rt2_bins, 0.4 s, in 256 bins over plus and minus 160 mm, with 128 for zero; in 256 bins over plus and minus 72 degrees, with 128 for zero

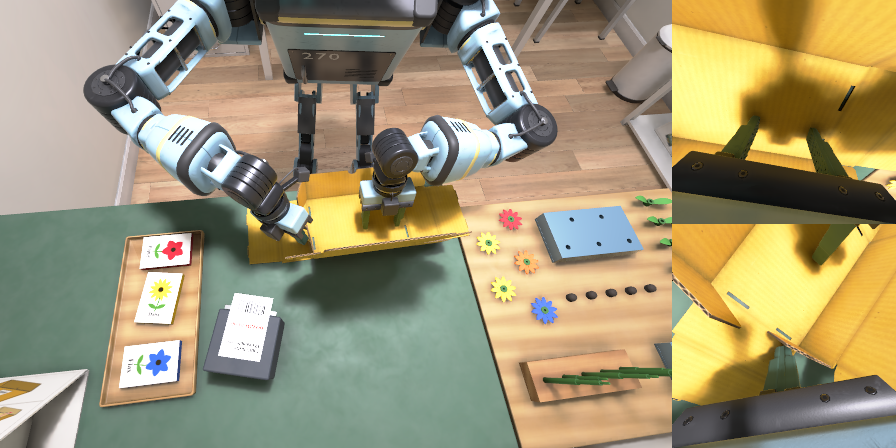R 563 -87 46, 11 36 -92, 47 80 37, 0. L 508 97 16, 23 3 -97, -11 99 0, 66. Base. Camera 826 -36 707, -41 3 -91, 0 100 4

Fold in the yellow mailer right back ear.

0 121 168 117 113 127 149 255 128 128 128 128 128 128 102 128 128 128
